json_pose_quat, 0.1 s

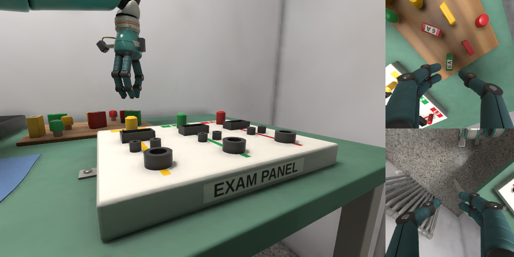R 429 -305 161, -1 2 -100, 1 100 2, 34, tips 0 -26 145, 12 25 146, -12 25 147. L 618 303 100, 0 0 -100, 99 10 0, 32, tips 0 26 146, 12 -24 147, -12 -24 147. Base. Head 14 12. Camera 178 23 101, 95 24 -20, 25 -97 0
{"right": {"position": [0.429, -0.305, 0.161], "rotation": [0.003, -0.006, -1.000, -0.010], "gripper": 0.034, "thumb": [0.000, -0.026, 0.145], "index": [0.012, 0.025, 0.146], "middle": [-0.012, 0.025, 0.147]}, "left": {"position": [0.618, 0.303, 0.100], "rotation": [0.000, 0.671, 0.742, 0.000], "gripper": 0.032, "thumb": [0.000, 0.026, 0.146], "index": [0.012, -0.024, 0.147], "middle": [-0.012, -0.024, 0.147]}, "base": [0.000, 0.000, 0.000], "head": [0.249, 0.202]}

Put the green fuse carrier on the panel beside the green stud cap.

{"right": {"middle": [-0.012, 0.025, 0.146]}, "left": {"position": [0.617, 0.304, 0.082], "gripper": 0.033}, "head": [0.247, 0.202]}
